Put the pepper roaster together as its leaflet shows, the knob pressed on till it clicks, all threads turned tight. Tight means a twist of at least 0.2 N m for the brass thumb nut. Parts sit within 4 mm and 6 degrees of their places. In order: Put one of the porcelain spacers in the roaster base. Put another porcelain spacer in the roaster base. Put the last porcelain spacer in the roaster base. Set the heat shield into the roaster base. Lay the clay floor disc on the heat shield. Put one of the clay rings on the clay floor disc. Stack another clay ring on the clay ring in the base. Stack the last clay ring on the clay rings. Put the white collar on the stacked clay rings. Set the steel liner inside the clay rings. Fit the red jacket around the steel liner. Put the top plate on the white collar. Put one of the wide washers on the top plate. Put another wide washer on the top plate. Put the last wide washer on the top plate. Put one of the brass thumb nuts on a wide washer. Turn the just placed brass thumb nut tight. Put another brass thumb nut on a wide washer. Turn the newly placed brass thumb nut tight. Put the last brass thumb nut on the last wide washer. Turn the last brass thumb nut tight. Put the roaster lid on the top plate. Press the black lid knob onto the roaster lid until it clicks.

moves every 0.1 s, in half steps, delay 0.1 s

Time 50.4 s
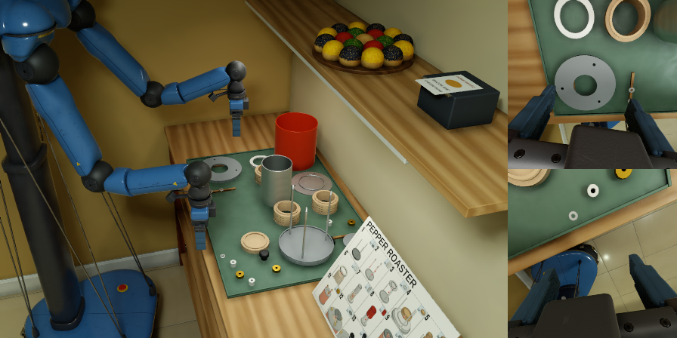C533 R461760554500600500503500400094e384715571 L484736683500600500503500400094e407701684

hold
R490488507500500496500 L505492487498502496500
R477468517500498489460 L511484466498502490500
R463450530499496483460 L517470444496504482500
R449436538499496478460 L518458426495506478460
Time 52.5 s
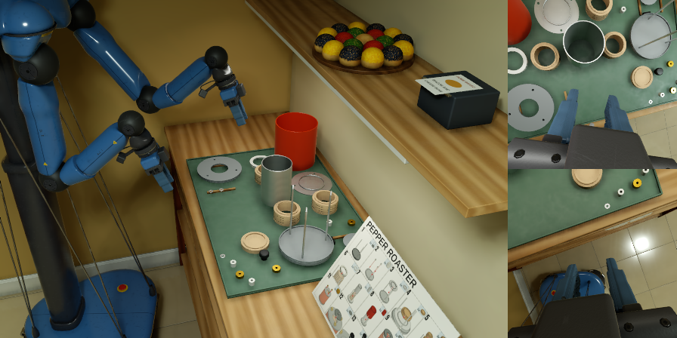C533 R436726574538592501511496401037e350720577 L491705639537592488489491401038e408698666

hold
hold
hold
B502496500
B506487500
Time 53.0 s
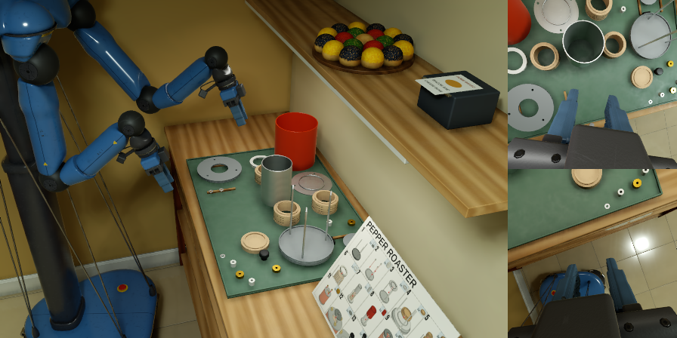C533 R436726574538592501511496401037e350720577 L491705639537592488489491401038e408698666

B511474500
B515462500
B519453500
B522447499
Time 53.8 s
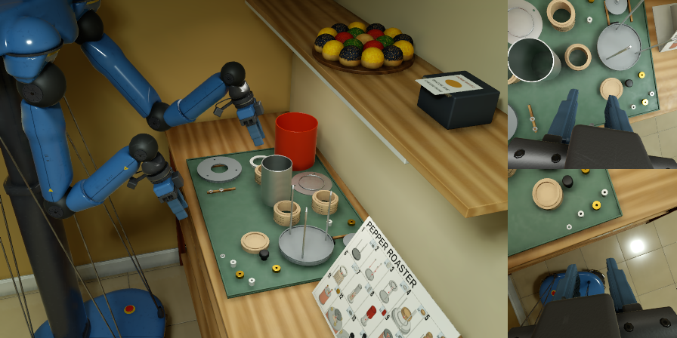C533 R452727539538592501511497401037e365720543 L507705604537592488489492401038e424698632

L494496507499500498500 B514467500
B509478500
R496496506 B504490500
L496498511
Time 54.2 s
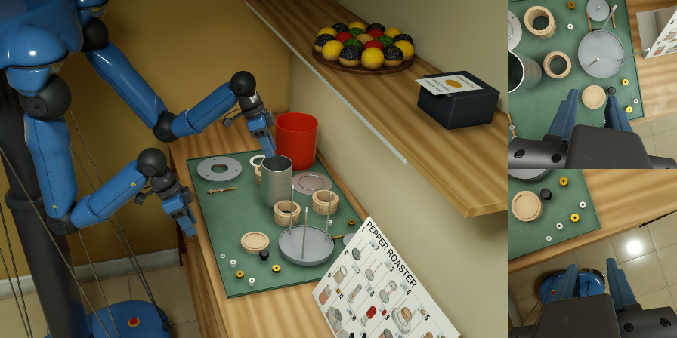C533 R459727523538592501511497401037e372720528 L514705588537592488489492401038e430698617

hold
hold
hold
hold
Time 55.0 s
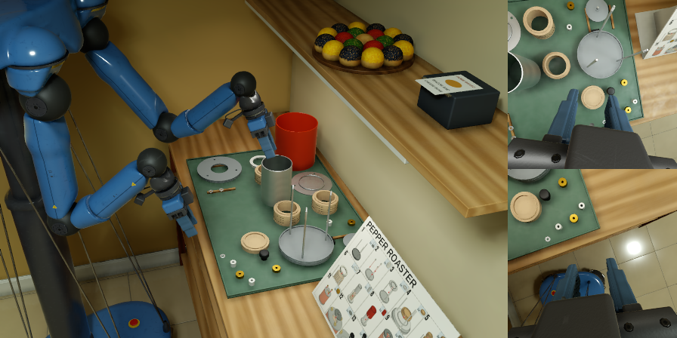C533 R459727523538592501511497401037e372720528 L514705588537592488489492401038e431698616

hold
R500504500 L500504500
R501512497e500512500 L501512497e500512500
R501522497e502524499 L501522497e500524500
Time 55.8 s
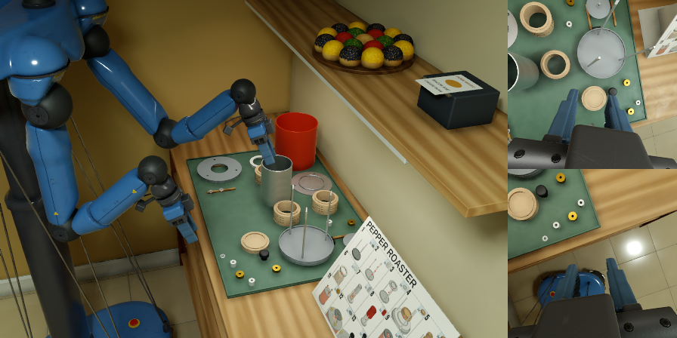C533 R459734524538592501511496401037e372727528 L514712589537592488489491401038e430705616

R500544500e496540500 L498544501e498542501
R500538500e500540500 L499540498e500540500
R500538500e502540499 L499538498e500540500
R500540500e500540500 L500540500e500540500
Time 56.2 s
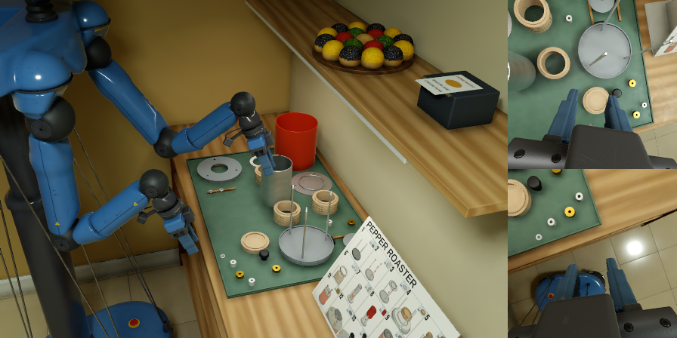C533 R459744524538592501511496401037e371736528 L513723589537592488489491401038e430715617

R500538500e500540500 L501538502e500538500
R500540500e500540500 L501540502e500540500
R500538500e502540499 L498538501e500540500
R498540501e500540500 L497538499e500540500
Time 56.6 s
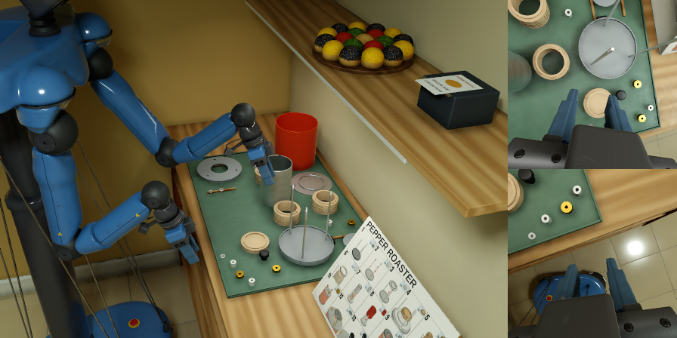C533 R459753524538592501511496401037e371745528 L514732589537592488489491401038e430724617

R500538500e500540500 L499538498e502540499
R500540500e500540500 L500540500e500540500
R500536500e502540499 L500538500e502538499
R500538500e500540500 L500538500e500538500
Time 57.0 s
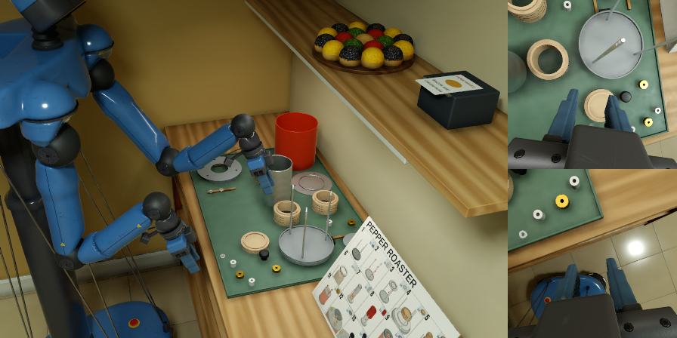C533 R459762524538592501511496401037e371754528 L513740589537592488489491401038e430733617

R500538500e500540500 L500538500e500540500
R498538501e500540500 L500538500e500540500
R498540501e500540500 L500540500e500540500
R500540500e500540500 L500540500e500540500
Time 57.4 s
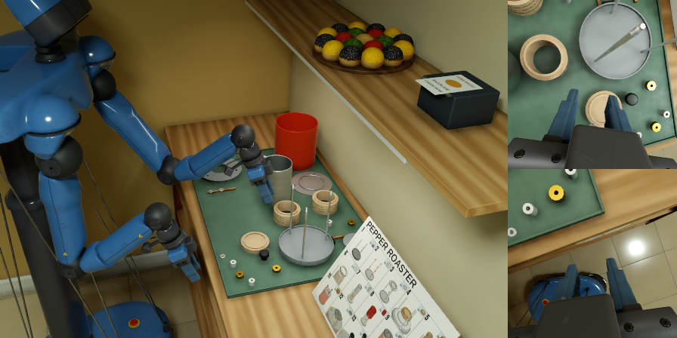C533 R459771524538592501511496401037e371763528 L514749589537592488489491401038e430741616

R500540500e500540500 L498540501e500540500
R500538500e500540500 L498538501e500540500
R499538498e502540499 L500536500e502540499
R499532498e506542499 L500532500e504538498
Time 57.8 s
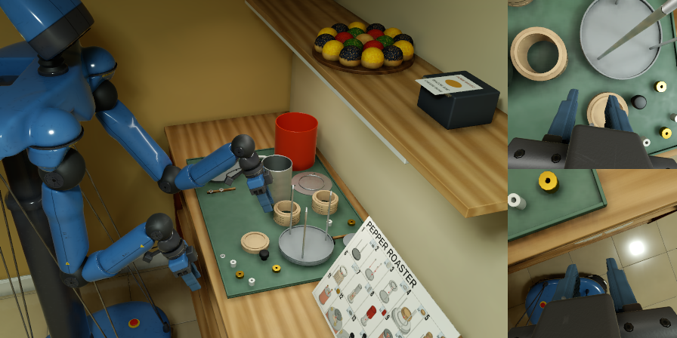C533 R459780524538592501511496401037e371771528 L513758589537592488489491401038e430750617

R500522500e511536500 L500522500e505532498
R501512502e506520499 L500512500e504518498
hold
hold
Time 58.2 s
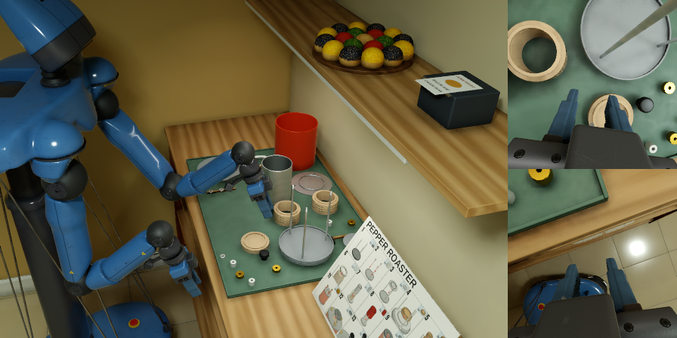C533 R459785524538592501511496401037e373779528 L514763589537592488489491401038e431757616

L519502513500498496500
L544506524501494493500
L564506535503490488500
L579508539504488485500
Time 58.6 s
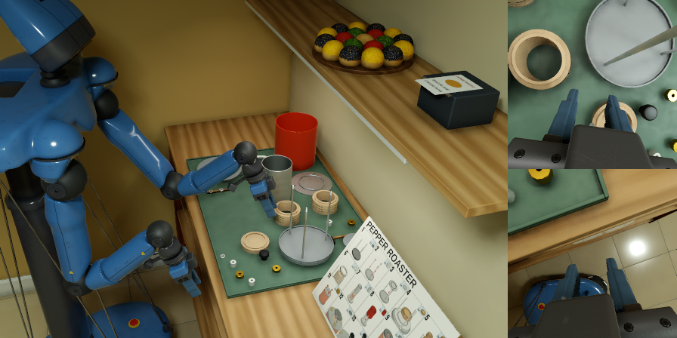C533 R458785524538592501511496401037e372779528 L518764591540591489491492401038e432756617

L587510538503488483500
L592508534503488483500
L593512527503486483500
L593516518505486482500
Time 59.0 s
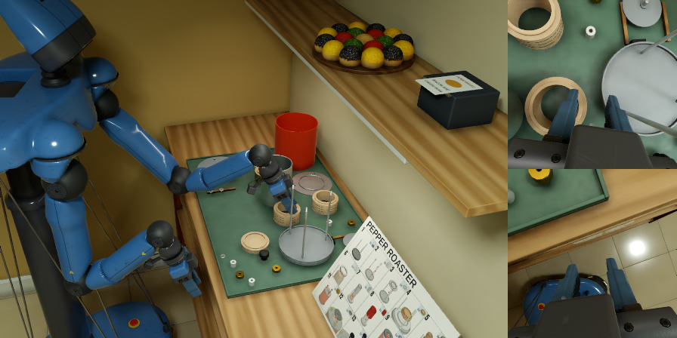C533 R459785524538592501511496401037e372779528 L537766600551586496499495400038e438751619

L589520508505486482500
L584520502506488484500
L565518498505490487500
L544512496502492490500
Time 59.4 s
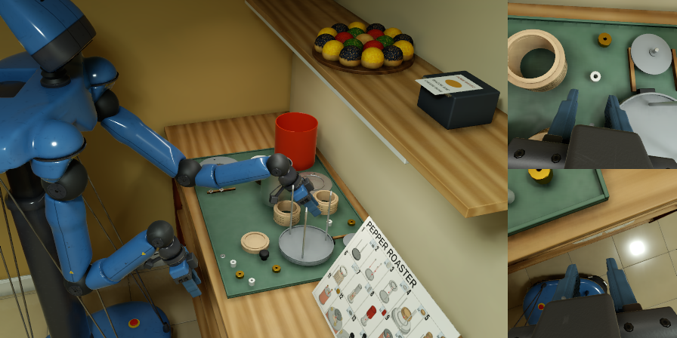C533 R459785524538592501511496401037e372779528 L557770602560580505509499400038e446742618

L522506495501496493500
hold
hold
L500498500500500500500
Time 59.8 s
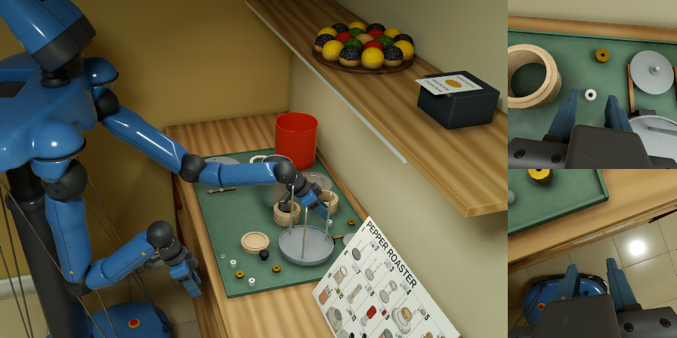C533 R459785524538592501511496401037e372779528 L563772601564576508513500401038e448737616

hold
hold
L500500500
hold
L505506502
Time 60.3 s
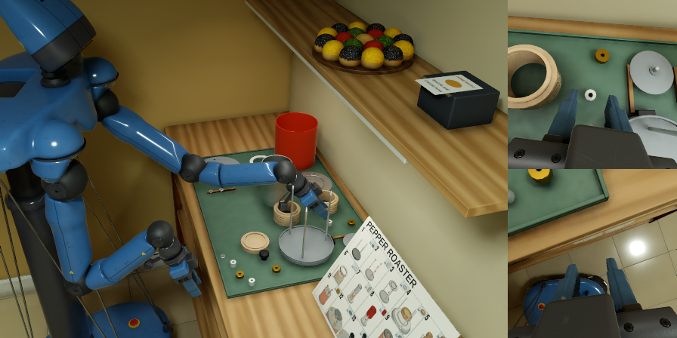C533 R459785524538592501511496401037e372779528 L563772601564577508513500401038e448737616

L517516503
L523526503
L523536503
L519536503
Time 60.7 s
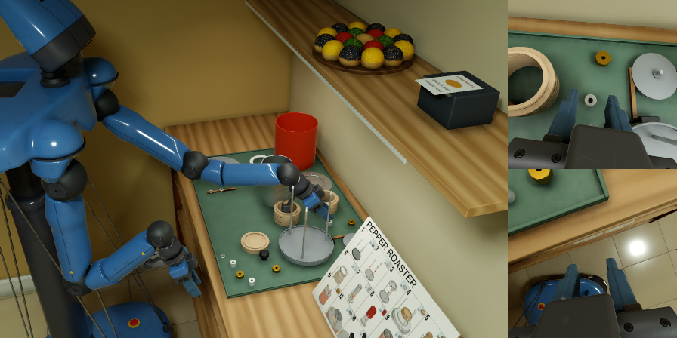C533 R459785524538592501511496401037e372779528 L566776602564576508513500401038e451733616

L510530502
L503520501
hold
L500500500
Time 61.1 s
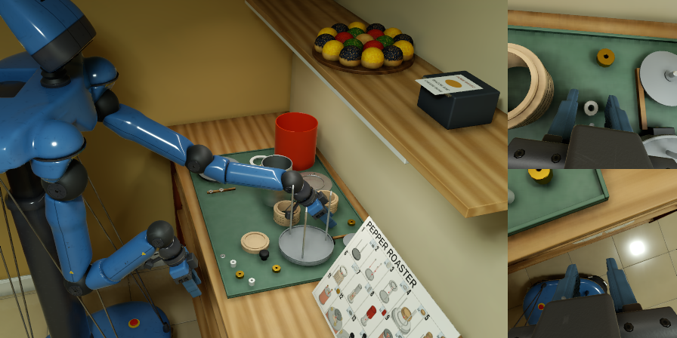C533 R459785524538592501511496401037e372779528 L569783602564577508513500401038e454728616

L500498500500500500474
hold
hold
hold
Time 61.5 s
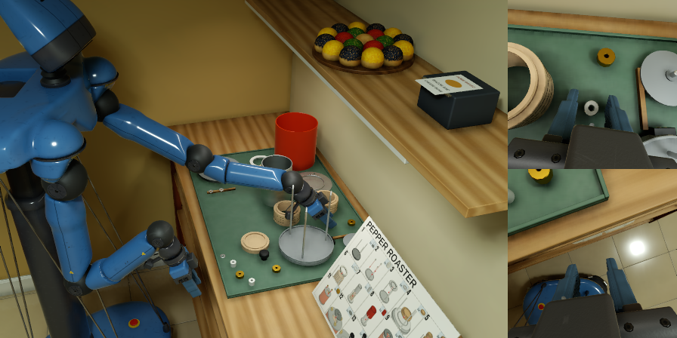C533 R459785524538592501511496401037e372779528 L569783602564577508513500401036e454727616

hold
L500500500
hold
hold
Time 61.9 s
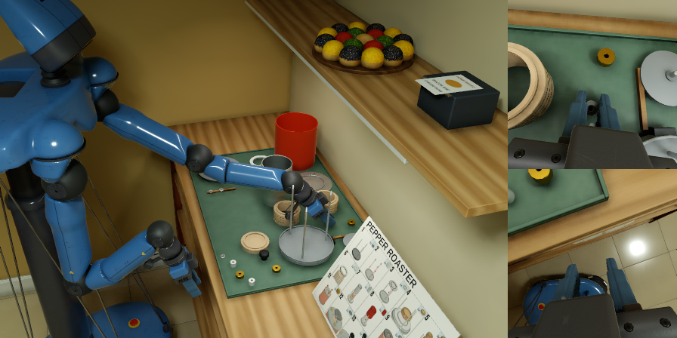C533 R459785524538592501511496401037e372779528 L569783602564577508513500401017e454727616

hold
hold
L502500499
hold
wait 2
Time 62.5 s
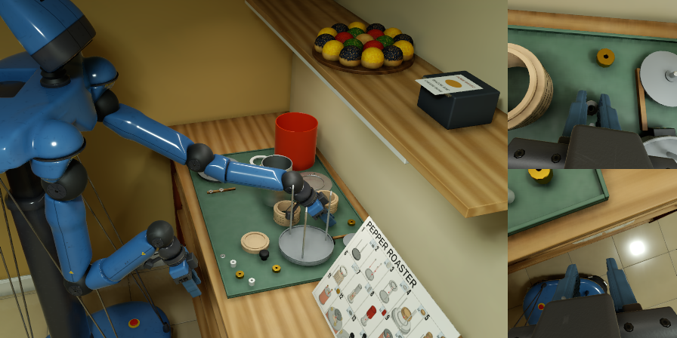C533 R459785524538592501511496401037e372779528 L569783602564576508513500401017e455726616

L499476503
L496452502498502501500
L489430496499508503500
L484416488499514503500
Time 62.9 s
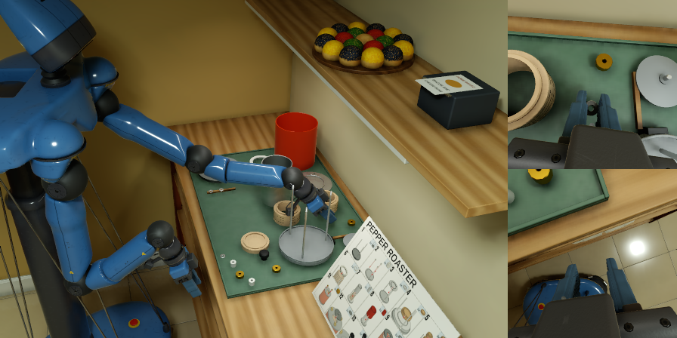C533 R459785524538592501511496401037e372779528 L569777602564577507512499401017e454729616

L479408477497516503500
L474410466497518503500
L470412457499518503500
L465418452499518503500
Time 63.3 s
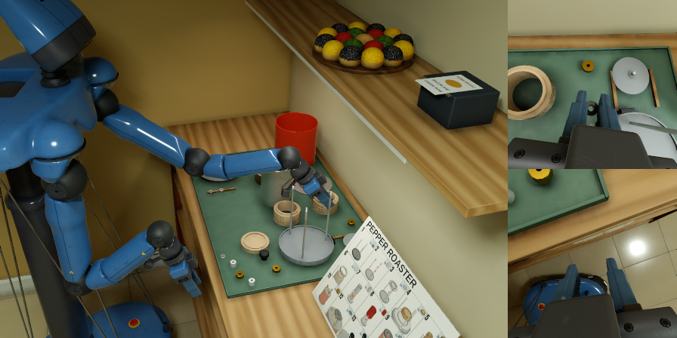C533 R459785524538592501511496401037e372779528 L564758598563578499500498400017e452731616

L458424444501518502500
L453428438500518500500
L455434433500518500500
L460438426501518497500
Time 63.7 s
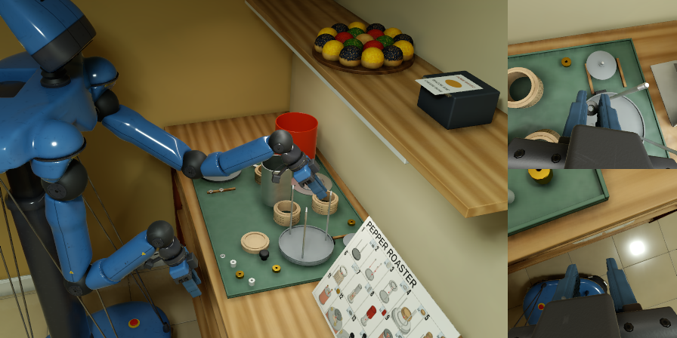C533 R459785524538592501511496401037e372779528 L555741586561578490487498401017e451731612

L465442421501518497500
L469446420499518498500
L472454418499518498500
L473468420501518497500
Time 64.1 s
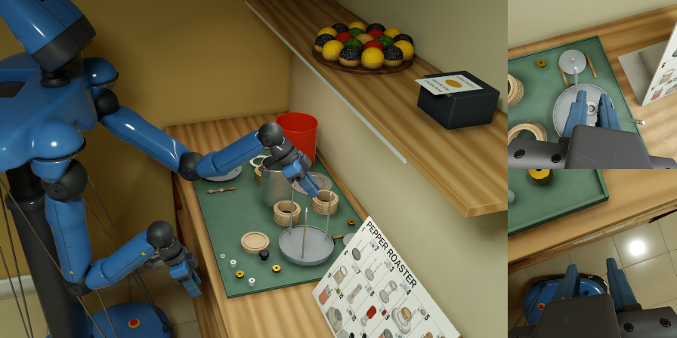C533 R459785524538592501511496401037e372779528 L547728569561577482473499404017e450728604

L477488434501514497500
L483504451499510498500
L491506475500506500500
hold
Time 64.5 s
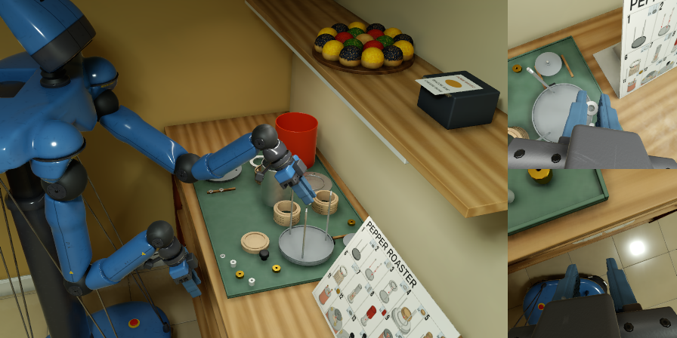C533 R459785524538592501511496401037e372779528 L542725554560577476463500407017e448725598

hold
hold
L500500500
L497502499
